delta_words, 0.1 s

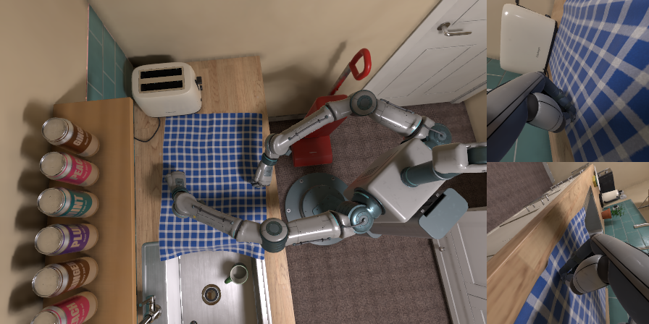R 58 1171 180, -46 88 -6, 4 -4 -100, 0, tips 13 46 121, 21 51 120, 4 51 123, -13 51 119, -28 54 107. L -297 1169 176, -50 86 5, 0 5 -100, 0, tips 13 -44 122, 20 -50 119, 4 -49 124, -12 -48 120, -27 -50 106. Camera 1358, 0 98 22, 100 0 0

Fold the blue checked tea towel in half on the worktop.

R up 9 tipaway 0t505525486i499486494m501491496r500500500l500500500 L up 7t504481491i500511496m500507497r500500500l500500500
